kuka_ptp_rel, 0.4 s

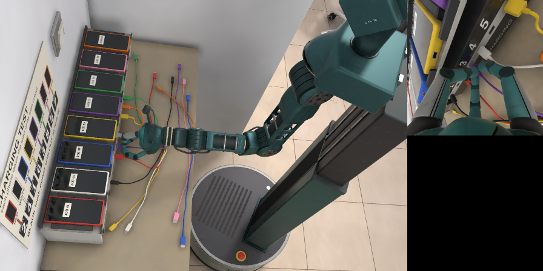R joints -35 -3 114 150 25 28, 508 239 64, 70 28 -66, -61 -26 -75, 5, tips 0 -2 146, 13 8 152, -13 8 152. Torso joints 663. Base. Camera 205 733 1228, 7 -49 -87, -89 -41 17

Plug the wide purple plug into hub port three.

PTP_REL {A1 0.14, A2 0.77, A3 -0.83, A4 0.29, A5 -0.06, A6 -0.27}
GRIP(4.4)
SET_thumb({thumb_x 0.0, thumb_y 1.1, thumb_z -1.0})
